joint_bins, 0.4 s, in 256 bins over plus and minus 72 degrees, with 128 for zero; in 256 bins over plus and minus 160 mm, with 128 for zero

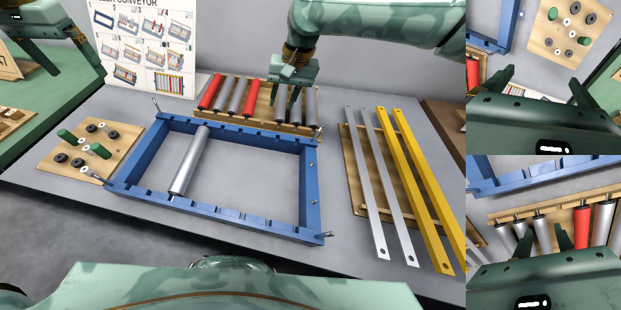R joints 120 23 -105 81 136 -101 96, 595 -122 94, 0 0 -100, 17 98 0, 43. L joints 133 57 -104 83 148 -127 69, 557 397 196, 0 0 -100, 1 100 0, 110. Torso joints 190. Base. Head 3 57. Camera 205 3 400, 54 3 -84, 5 -100 0

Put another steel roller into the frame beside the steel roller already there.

123 126 129 116 126 128 119 100 128 128 128 128 128 128 128 255 128 128 128 128 128 128
